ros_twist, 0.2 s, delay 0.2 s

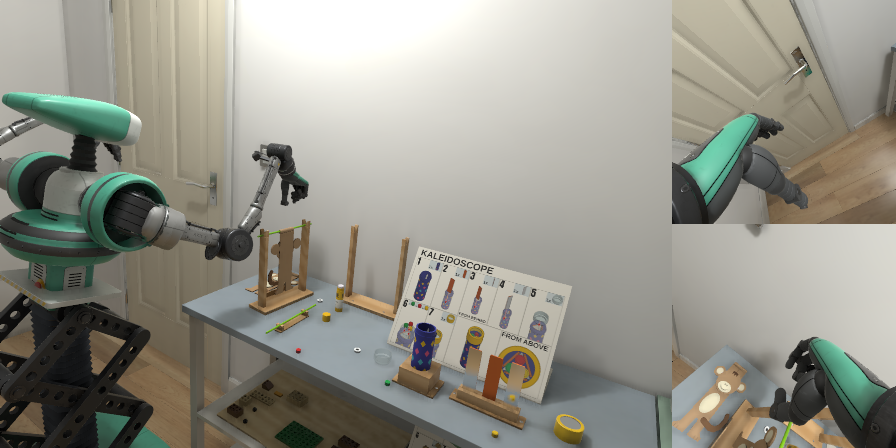R 626 -261 305, 0 -1 -100, 99 13 0, 20, tips 17 23 107, 17 71 108, 6 44 74, -9 40 66, -21 39 59. L 381 463 379, 0 0 -100, -100 0 0, 96, tips 15 12 123, 21 -106 124, 4 -106 125, -13 -107 122, -28 -104 102. Base. Camera -552 -1209 677, 81 52 -27, 56 -83 8

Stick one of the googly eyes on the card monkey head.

right_twist: {linear: {x: -0.031, y: -0.257, z: -0.008}, angular: {x: 0.00, y: 0.00, z: 0.64}}
right_gripper: {position: 0.020}
right_thumb: {thumb_x: 0.000, thumb_y: 0.000, thumb_z: 0.000}
right_index: {index_x: 0.000, index_y: 0.000, index_z: 0.000}
right_middle: {middle_x: 0.000, middle_y: 0.000, middle_z: 0.000}
right_ring: {ring_x: 0.000, ring_y: 0.000, ring_z: 0.000}
right_little: {little_x: 0.000, little_y: 0.000, little_z: 0.000}
left_twist: {linear: {x: 0.000, y: 0.000, z: 0.000}, angular: {x: 0.00, y: 0.00, z: 0.00}}
left_gripper: {position: 0.096}
left_thumb: {thumb_x: 0.000, thumb_y: 0.000, thumb_z: 0.000}
left_index: {index_x: 0.000, index_y: 0.000, index_z: 0.000}
left_middle: {middle_x: 0.000, middle_y: 0.000, middle_z: 0.000}
left_ring: {ring_x: 0.000, ring_y: 0.000, ring_z: 0.000}
left_little: {little_x: 0.000, little_y: 0.000, little_z: 0.000}
cmd_vel: {linear: {x: 0.000, y: 0.000}, angular: {z: 0.00}}
